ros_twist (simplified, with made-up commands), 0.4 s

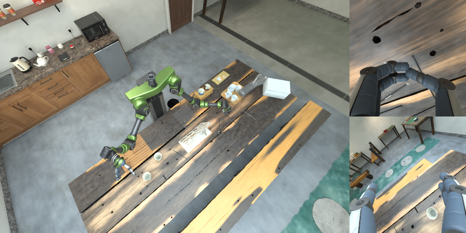R 578 -657 675, 84 -20 -51, -42 -83 -37, 126, tips 0 -75 146, 12 74 147, -12 74 147. L 559 679 65, 0 0 -100, 52 86 0, 0, tips 0 5 129, 12 -6 130, -12 -4 130. Base. Camera 943 -375 1850, -39 24 -89, 63 78 -6

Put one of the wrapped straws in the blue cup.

right_twist: {linear: {x: 0.000, y: 0.000, z: 0.000}, angular: {x: 0.00, y: 0.00, z: 0.00}}
right_gripper: {position: 0.126}
right_thumb: {thumb_x: 0.000, thumb_y: 0.000, thumb_z: 0.000}
right_index: {index_x: 0.000, index_y: 0.000, index_z: 0.000}
right_middle: {middle_x: 0.000, middle_y: 0.000, middle_z: 0.000}
left_twist: {linear: {x: -0.001, y: -0.019, z: -0.008}, angular: {x: -0.26, y: -0.23, z: 0.61}}
left_gripper: {position: 0.004}
left_thumb: {thumb_x: 0.000, thumb_y: 0.024, thumb_z: 0.003}
left_index: {index_x: 0.000, index_y: -0.016, index_z: 0.000}
left_middle: {middle_x: 0.000, middle_y: -0.021, middle_z: 0.000}
cmd_vel: {linear: {x: 0.000, y: 0.000}, angular: {z: 0.000}}
